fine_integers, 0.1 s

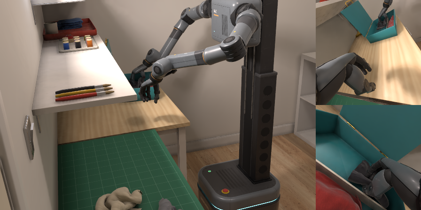R 506 -490 814, 7 -3 -100, 98 -17 8, 24, tips 17 28 123, 25 68 125, 6 69 124, -15 69 121. L 563 102 919, -1 -1 -100, -48 88 0, 35, tips 17 -21 124, 26 -72 125, 6 -72 125, -15 -73 121. Base. Camera 970 1756 1581, -24 -89 -38, -96 28 -6
50592,-48973,81438,23427,19797,534,2410,1688,2774,12318,2544,6818,12481,560,6851,12446,-1452,6856,12066,56250,10240,91932,7711,-30317,34,3482,1689,-2099,12356,2582,-7225,12490,560,-7238,12464,-1487,-7251,12088,0,0,0

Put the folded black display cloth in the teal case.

50386,-48902,81736,23428,19807,546,3529,1689,1746,12319,2539,7058,12480,560,7044,12447,-1447,7099,12066,56187,10254,91978,7678,-30318,27,3471,1647,-2061,12356,2574,-7233,12488,560,-7204,12459,-1479,-7259,12084,1,0,-5
